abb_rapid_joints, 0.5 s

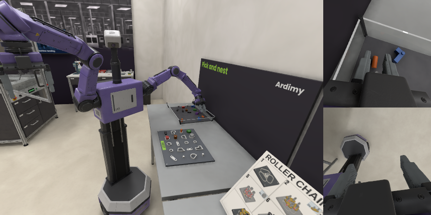R joints 157 -14 -72 77 78 -136 -10, 350 -473 1368, 0 0 -100, 0 -100 0, 94. L joints 157 57 -54 75 63 -69 -104, 384 678 952, 65 -29 -71, -40 -92 1, 28. Torso joints 777. Base. Camera 996 -501 1515, -65 65 -39, 70 71 1
T_ROB_R: MoveAbsJ [157.4,-14.0,-71.6,77.0,78.3,-136.2,-10.4], vmax, fine, tool0;
T_ROB_R: g_MoveTo 94.0;
T_ROB_L: MoveAbsJ [157.4,57.3,-54.2,75.0,63.2,-69.2,-103.6], vmax, fine, tool0;
T_ROB_L: g_MoveTo 28.3;
Set_torso [777.2];
Set_base [0.0,0.0,0.0];

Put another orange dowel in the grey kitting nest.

T_ROB_R: MoveAbsJ [157.4,-14.2,-71.6,77.1,78.3,-136.1,-10.5], vmax, fine, tool0;
T_ROB_L: MoveAbsJ [153.3,59.2,-52.1,73.9,65.1,-68.5,-106.2], vmax, fine, tool0;
Set_base [0.0,-0.1,0.0];
